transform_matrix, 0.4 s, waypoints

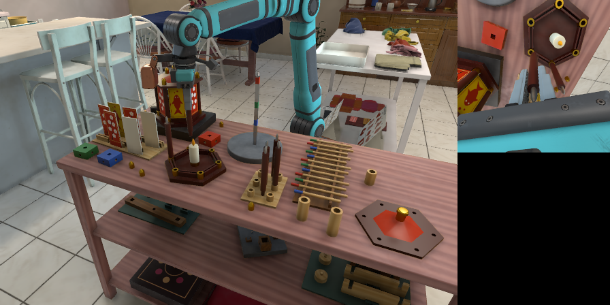R 710 -301 959, 0 1 -100, 91 41 0, 16. Camera 1522 172 1336, -79 -33 -51, -38 93 0
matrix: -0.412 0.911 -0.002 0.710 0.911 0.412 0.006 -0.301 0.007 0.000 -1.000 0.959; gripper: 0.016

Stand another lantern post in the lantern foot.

matrix: -0.411 0.912 -0.004 0.704 0.912 0.411 0.001 -0.314 0.003 -0.003 -1.000 0.923; gripper: 0.000
